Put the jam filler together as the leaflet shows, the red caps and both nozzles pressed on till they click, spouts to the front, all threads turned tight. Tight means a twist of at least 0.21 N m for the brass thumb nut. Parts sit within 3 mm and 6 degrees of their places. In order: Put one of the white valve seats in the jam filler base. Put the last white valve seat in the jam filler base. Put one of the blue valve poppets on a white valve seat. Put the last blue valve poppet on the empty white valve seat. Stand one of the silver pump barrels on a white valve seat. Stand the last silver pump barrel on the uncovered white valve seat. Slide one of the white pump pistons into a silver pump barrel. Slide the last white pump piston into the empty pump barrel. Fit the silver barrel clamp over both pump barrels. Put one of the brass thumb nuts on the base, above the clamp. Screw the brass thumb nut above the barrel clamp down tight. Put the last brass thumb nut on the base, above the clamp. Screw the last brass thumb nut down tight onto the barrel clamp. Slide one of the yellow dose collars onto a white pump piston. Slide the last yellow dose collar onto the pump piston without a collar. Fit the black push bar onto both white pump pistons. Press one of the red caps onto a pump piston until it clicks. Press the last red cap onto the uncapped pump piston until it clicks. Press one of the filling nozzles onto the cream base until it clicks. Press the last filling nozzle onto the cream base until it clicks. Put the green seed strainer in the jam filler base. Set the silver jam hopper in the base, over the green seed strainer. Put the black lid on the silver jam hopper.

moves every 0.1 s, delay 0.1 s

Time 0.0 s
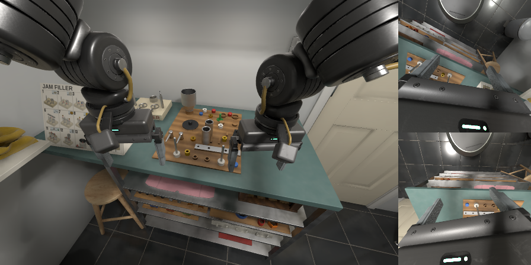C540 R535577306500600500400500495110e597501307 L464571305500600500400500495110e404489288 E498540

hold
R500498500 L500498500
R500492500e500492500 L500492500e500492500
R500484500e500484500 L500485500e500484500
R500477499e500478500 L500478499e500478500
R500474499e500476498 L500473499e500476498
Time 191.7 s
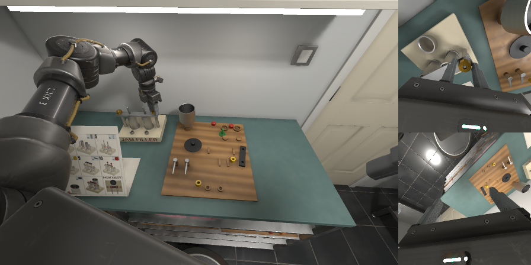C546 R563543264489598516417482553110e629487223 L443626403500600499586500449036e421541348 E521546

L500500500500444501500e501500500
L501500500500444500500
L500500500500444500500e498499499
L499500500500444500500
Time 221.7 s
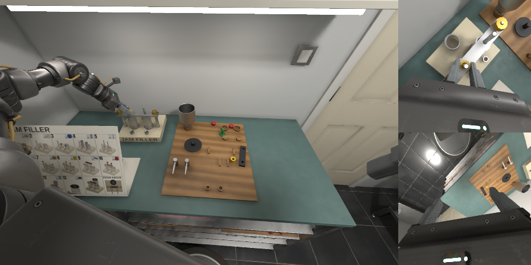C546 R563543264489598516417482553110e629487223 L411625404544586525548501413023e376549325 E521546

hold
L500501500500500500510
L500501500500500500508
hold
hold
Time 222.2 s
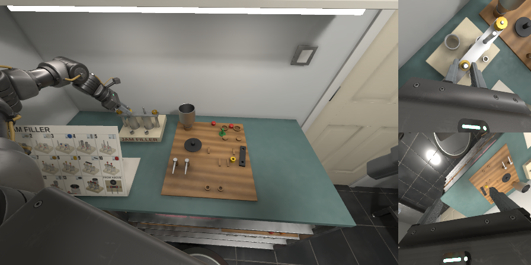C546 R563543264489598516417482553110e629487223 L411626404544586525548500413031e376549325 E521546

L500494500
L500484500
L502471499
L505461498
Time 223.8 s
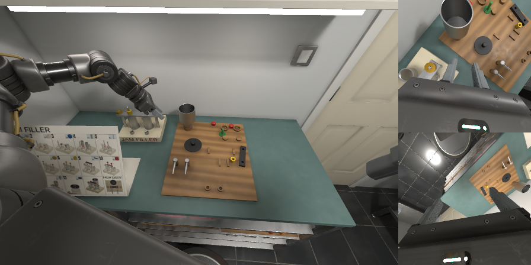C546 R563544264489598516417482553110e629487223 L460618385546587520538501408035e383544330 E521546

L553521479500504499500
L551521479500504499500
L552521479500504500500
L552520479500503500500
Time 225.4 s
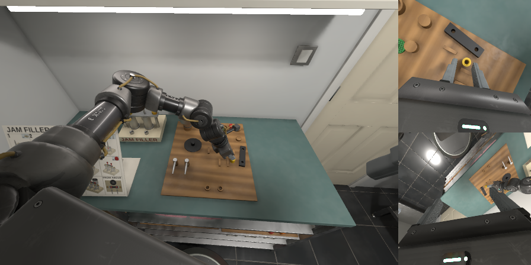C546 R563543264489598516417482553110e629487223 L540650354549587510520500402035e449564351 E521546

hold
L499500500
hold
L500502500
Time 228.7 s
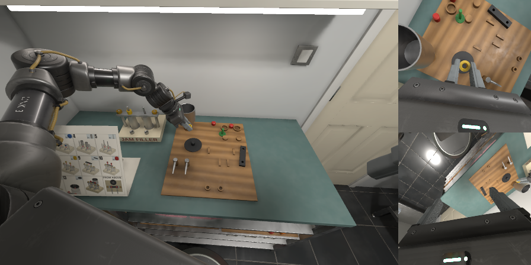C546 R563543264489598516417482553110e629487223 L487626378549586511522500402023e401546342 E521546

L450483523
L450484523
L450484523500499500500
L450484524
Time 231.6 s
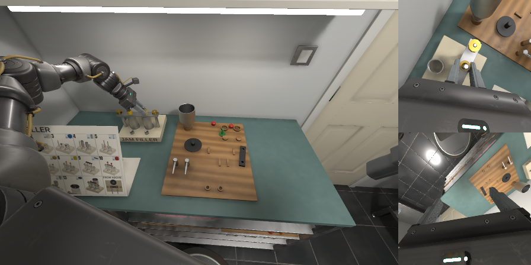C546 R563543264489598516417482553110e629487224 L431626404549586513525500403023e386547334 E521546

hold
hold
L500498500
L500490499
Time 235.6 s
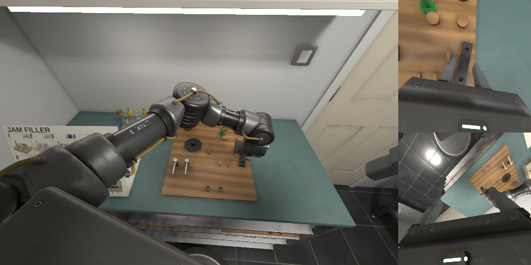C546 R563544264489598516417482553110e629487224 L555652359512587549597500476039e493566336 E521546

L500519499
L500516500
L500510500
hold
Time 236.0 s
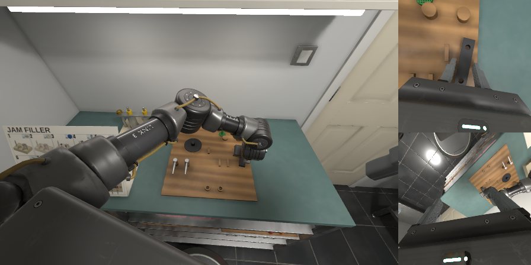C546 R563544264489598516417482553110e629487223 L555659359511587549597500477039e494570335 E521546

hold
L499500500500500500479
hold
L500500500
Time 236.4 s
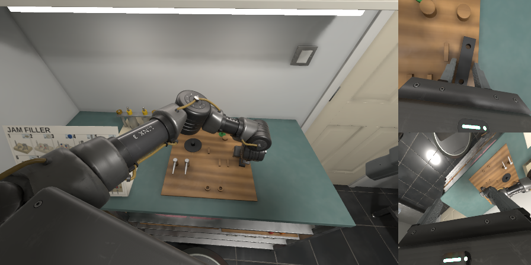C546 R563544264489598516417482553110e629487224 L555659359511587549597500477035e494571335 E521546

hold
hold
hold
L499489500
L497478501
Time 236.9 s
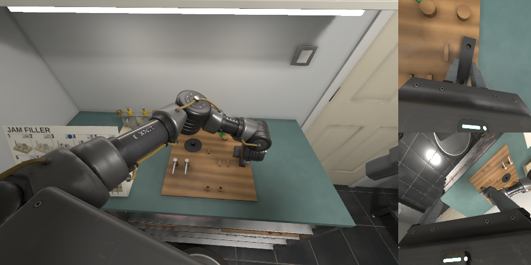C546 R563544264489598516417482553110e629487224 L555660359511587549597500477027e494571335 E521546

L490466504500503500500e487471513
L481461506500506500500e475467519
L468460511500509500500
L460464514499511500500
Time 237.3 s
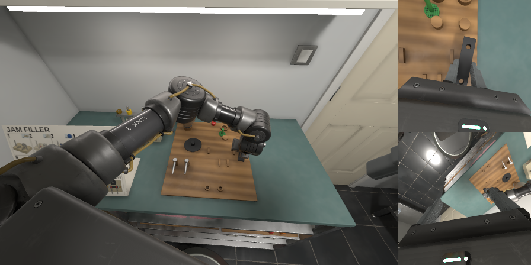C546 R563543264489598516417482553110e628487223 L551647361513586549596500473027e488561340 E521546

L453470517499513500500
L450475518500514500500
L449480518500515500500
L449482518500515500500
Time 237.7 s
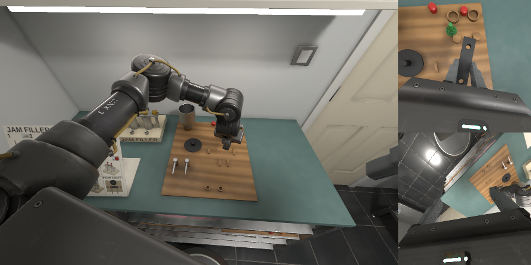C546 R563544264489598516417482553110e629487223 L533635367522587545590500457027e464551349 E521546

L447484518500515500500e422488503
L447485518500516500500
L447486517499516500500
L446486518499515500500
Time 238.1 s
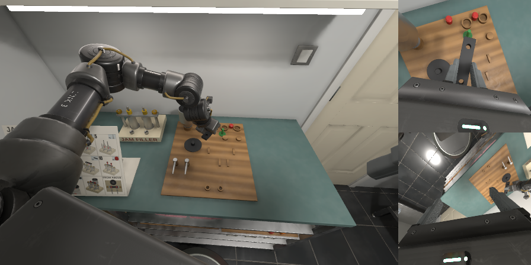C546 R563543264489598516417482553110e629487223 L509627375532587539577500436027e426546350 E521546

L446487517500515500500
L447487517500515500500
L447486517500516500500e449495478
L447486518500516500500
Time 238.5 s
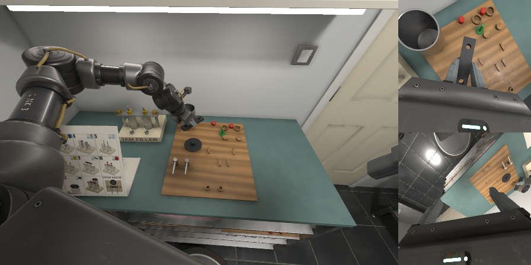C546 R563543264489598516417482553110e629487223 L490622381538587532564500423027e406546344 E521546

L447487518500515500500
L447488517500515500500
L447487517500515500500
L447487517500515500500
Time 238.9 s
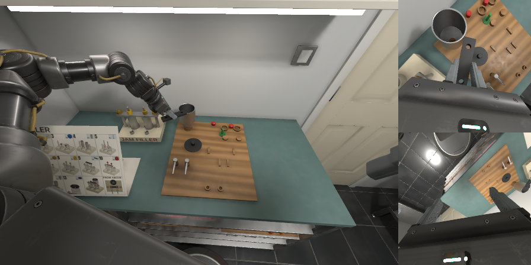C546 R563543264489598516417482553110e629487223 L468617388545587522545500411027e389544335 E521546

L446487518500516500500
L447489517500516501500
L447491517500515501500e506486502
L447493517500515501500
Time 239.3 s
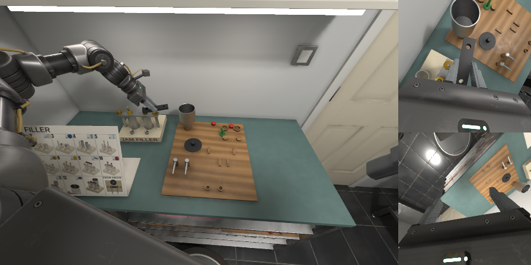C546 R563543264489598516417482553110e629487223 L446612395549586512524499403027e384542331 E521546

L449495516500515501500
L455500514500513501500
L467505511501510501500
L480510507501506501500
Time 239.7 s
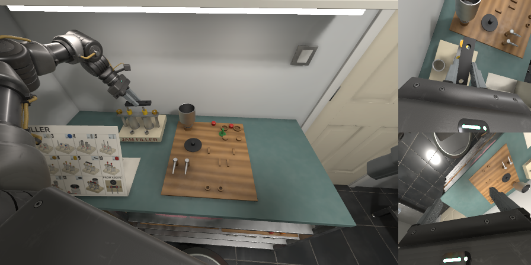C546 R563543264489598516417482553110e629487223 L425610401551586502504499400027e392538336 E521546

L491508503500503501500
L497504501
hold
hold
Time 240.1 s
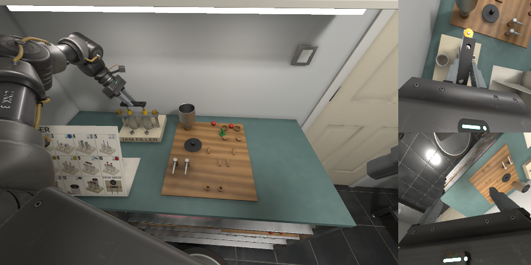C546 R563543264489598516417482553110e629487223 L419612403550587499499500400027e397539339 E521546

hold
hold
L501503500
L502507501
L501512501500499499500
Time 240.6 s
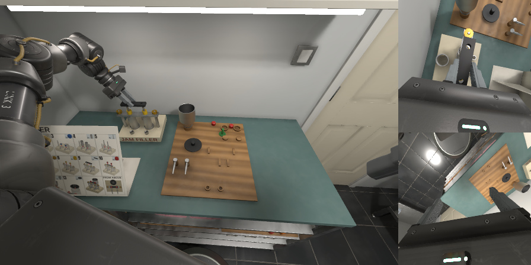C546 R563543264489598516417482553110e629487223 L420613403550587499499500400027e397540339 E521546

L501516501
L500517500
L500516500
L500509500
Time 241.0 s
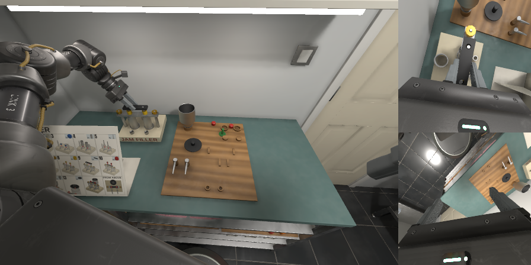C546 R563543264489598516417482553110e629487223 L420619404551586499499499400027e397543340 E521546

hold
hold
hold
L499501500500500500510
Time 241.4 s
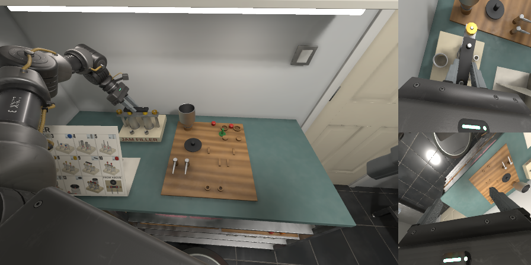C546 R563543264489598516417482553110e629487223 L420621404551586500500500400027e396544340 E521546

L499501500500500501508
hold
hold
L501498500
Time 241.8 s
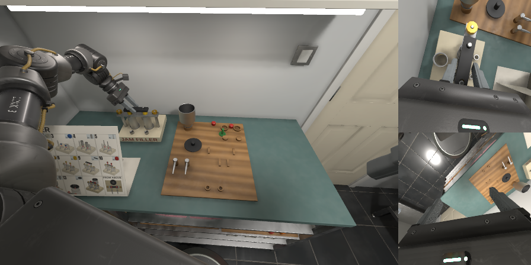C546 R563543264489598516417482553110e629487223 L420621404550587500500500400035e396544340 E521546

L502489500
L505480500500499499500
L517473502500495499500
L531472504500490498500
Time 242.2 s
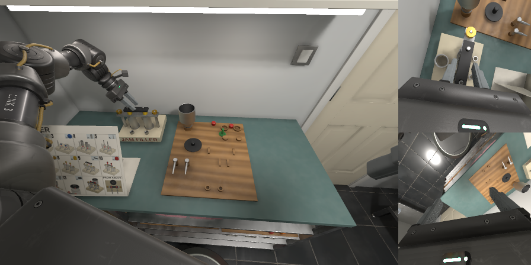C546 R563543264489598516417482553110e629487223 L421616404551586500501500400035e396542339 E521546

L544478506500485498500
L552487507500482498500
L557494509501480497500
L558498510501480497503
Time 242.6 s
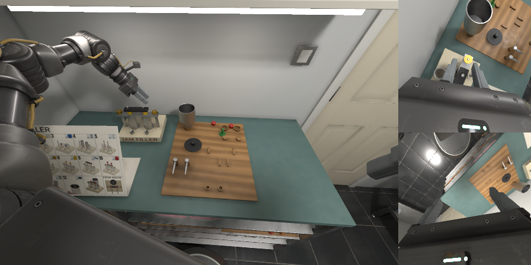C546 R563543264489598516417482553110e629487224 L440609407551585512523500403035e392540337 E521546

L557502509501480497500
L559504509502480497500
L558506509502480497500
L557506509502480497500
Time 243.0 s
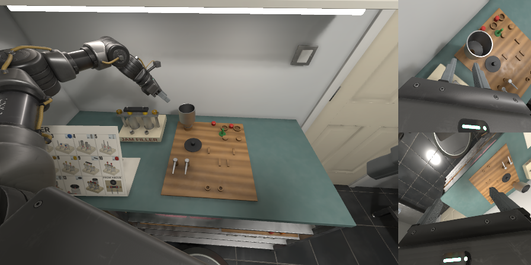C546 R563543264489598516417482553110e629487223 L464609411549583528549500413038e395545339 E521546

L557507508502480497500
L556508508502480498500
L556509508502480498500
L555510508502480498500e552505516
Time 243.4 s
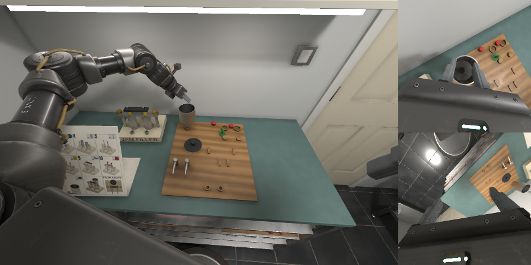C546 R563543264490598516417482553110e629487223 L487612414541581542572500430038e408548345 E521546

L555514508503481498500e558506515
L553518508503481499500
L549525507502482499500
L546532506502483499500
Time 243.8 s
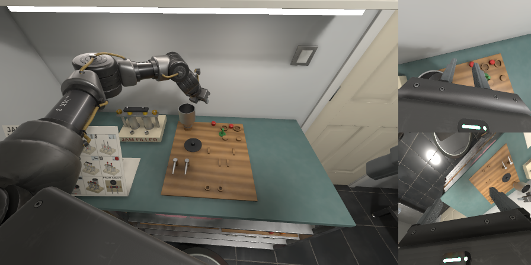C546 R563544264489598516417482553110e629487223 L509619418530578555588500452038e431551351 E521546

L535541505502487500500
L524548503502491500500
L511551502501495500500
L503548501
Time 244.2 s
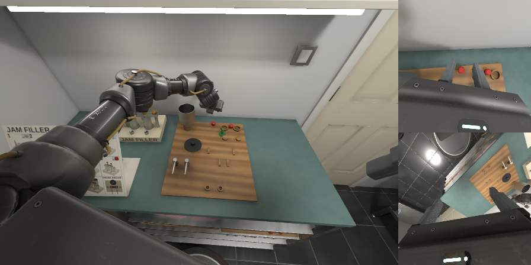C546 R563544264489598516417482553110e628487223 L522636419521577561595499468038e452562351 E521546

L498539500
L498527500
L499514500
hold
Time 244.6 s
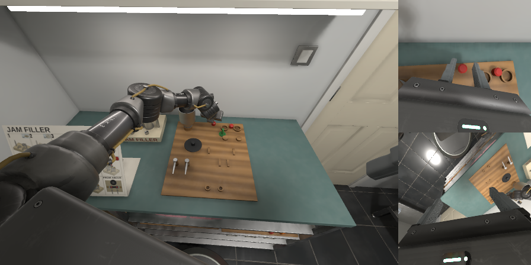C546 R563543264489598516417482553110e629487223 L523650420520577561595499469038e458573349 E521546

hold
hold
hold
hold
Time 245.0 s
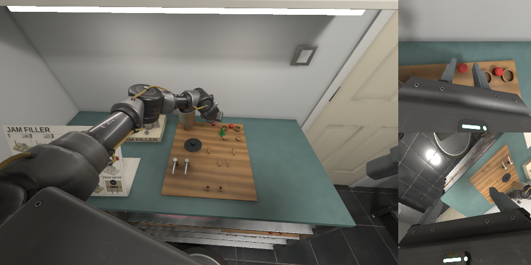C546 R563543264489598516417482553110e629487223 L522650420520577561595500469038e457573349 E521546

L500509499
L499517498500500501500
L499521498
L500516500
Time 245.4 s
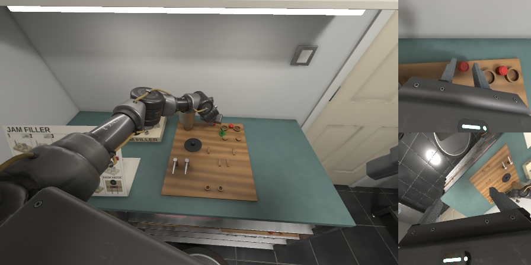C546 R563543264489598516417482553110e629487223 L522655419520577561595501468038e458575348 E521546

L500510500
L501503500
hold
L500500499500500500478
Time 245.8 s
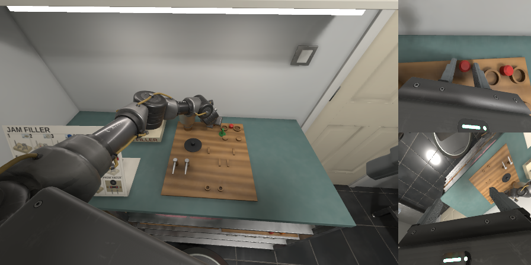C546 R563543264489598516417482553110e629487223 L522658419520577561595500469038e460578347 E521546

hold
hold
hold
hold
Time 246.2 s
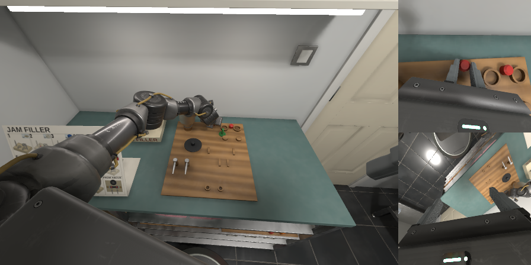C546 R563543264489598516417482553110e629487223 L522658419520577561595500469025e460578347 E521546

hold
L500490500
L500479500
L500465500
L499457499
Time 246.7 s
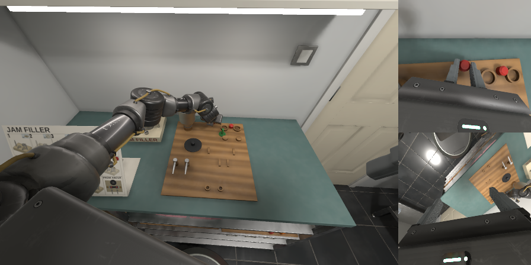C546 R563544264489598516417482553110e629487223 L522653419520577561595500468025e458575348 E521546

L497448500
L493446499500501500500e483464507
L481450498500504500500
L468456496500506500500
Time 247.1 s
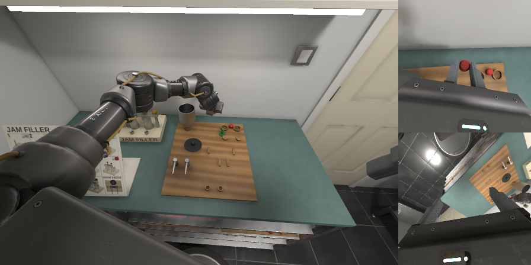C546 R563543264489598516417482553110e629487223 L520632419521576561595500467025e453563351 E521546

L457466495499508500500
L451474495499509500500
L447481494499510500500
L446485493500511500500
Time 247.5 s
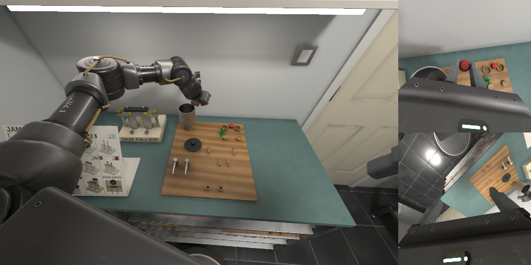C546 R563543264489598516417482553110e629487223 L503619417527577558590501457025e432553351 E521546

L446490493500511500500
L445491493500511500500
L445493493499511500500
L444494493499511500500e450496476
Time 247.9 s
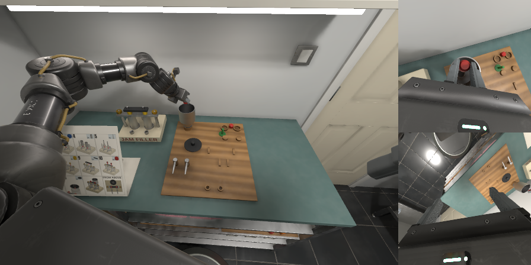C546 R563543264489598516417482553110e629487223 L481614414536577554583501444025e407551345 E521546

L445495493500511500500e455496475
L444495493500511500500
L445495492500510500500
L445494493500510500500
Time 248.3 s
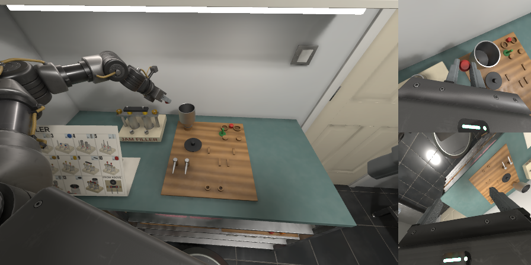C546 R563543264489598516417482553110e629487223 L458612411543577547573501432025e388550335 E521546

L445495493499511500500
L445496493499511500500
L445496492500510500500
L446497492500510500500
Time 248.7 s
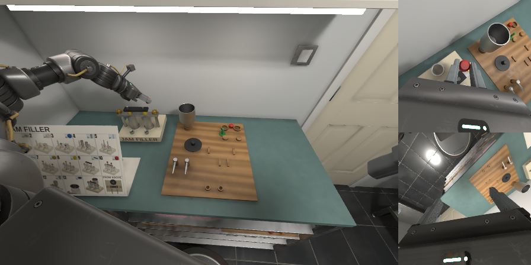C546 R563543264489598516417482553110e629487223 L435610408550577540562500421025e375550324 E521546

L449498493500510500500
L455500494500508500500
L467503496500506501500
L478506497499504501500
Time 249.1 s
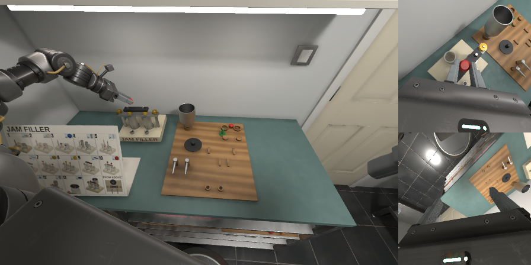C546 R563543264489598516417482553110e629487223 L415609405555576533551501414025e370550319 E521546

L490505499
L497502500500501500500
hold
hold
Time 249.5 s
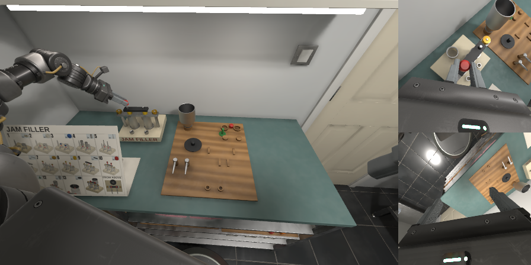C546 R563543264489598516417482553110e629487223 L411611404556577531548500413025e370550319 E521546

L500504500
L500508500
L500511500
L500510500
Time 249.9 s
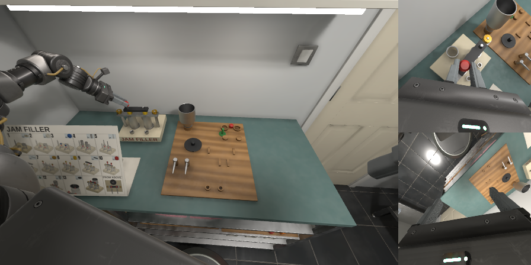C546 R563543264489598516417482553110e629487223 L411613404556577531548500413025e370551319 E521546

L500510500
L500509500
L500508500
L500508500
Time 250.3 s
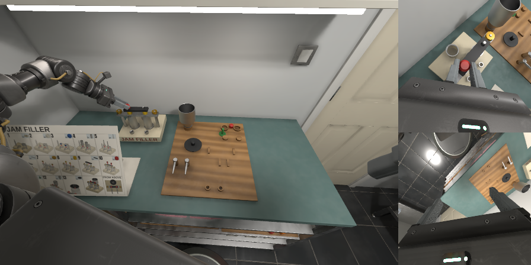C546 R563543264489598516417482553110e629487223 L411617405556577531548501412025e370552319 E521546

L499511499
L499513500
L499513500
hold
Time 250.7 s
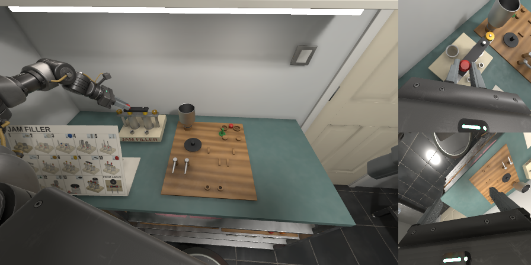C546 R563543264489598516417482553110e628487224 L411617405557576533548502413025e370553320 E521546

hold
L499507500
L499502500
L499501500
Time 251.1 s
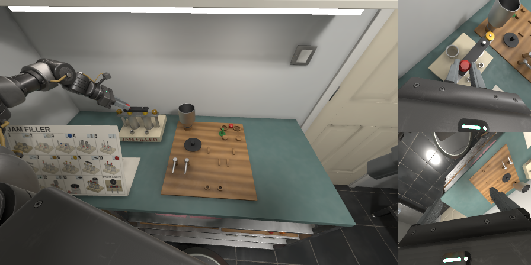C546 R563543264489598516417482553110e629487224 L411617405556576533549501413025e370553319 E521546

L499501500498500501510
L499501499499500500508
hold
hold
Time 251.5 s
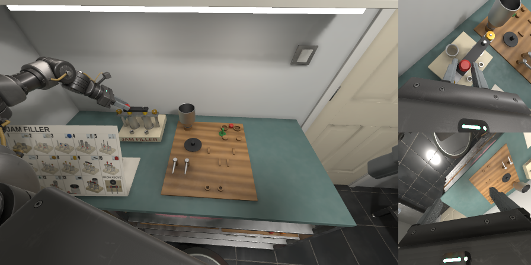C546 R563543264489598516417482553110e629487223 L411617404556576531548500413033e370552319 E521546

hold
hold
hold
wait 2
Le499494500
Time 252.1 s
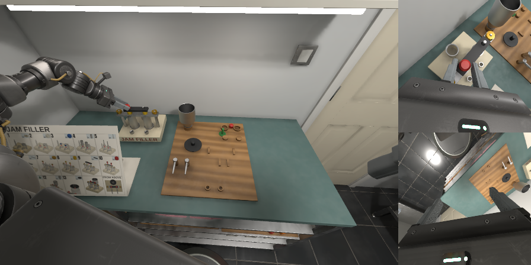C546 R563543264489598516417482553110e629487223 L411617404556577531548500413033e370552319 E521546

hold
Le501490499
hold
Le499490499
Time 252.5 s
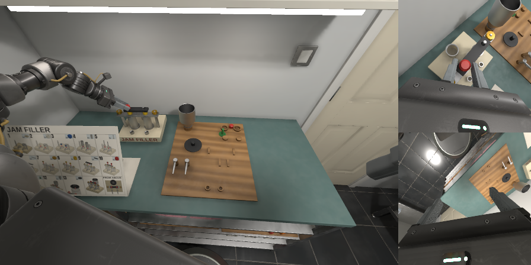C546 R563543264489598516417482553110e629487223 L411618404556577531548500413033e371550319 E521546

hold
hold
hold
hold
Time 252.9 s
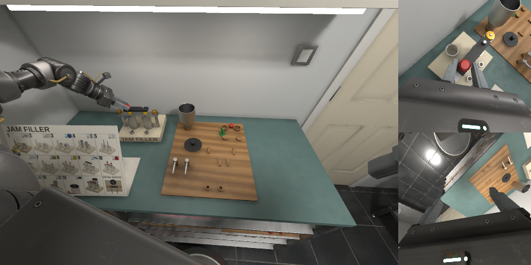C546 R563543264489598516417482553110e629487223 L411617404556577531548500413033e371547319 E521546

L501490500
L503480500
L510471502
L520470503
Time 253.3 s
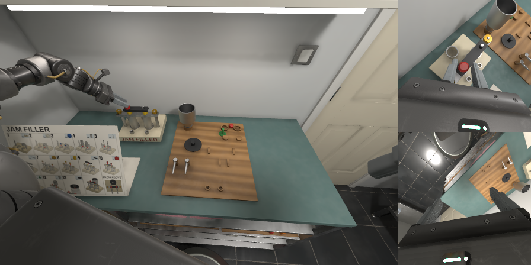C546 R563543264489598516417482553110e629487223 L412610405556576531549500413033e371545319 E521546

L535476506
L546488508
L553499509500501501500
L555506510500501500504
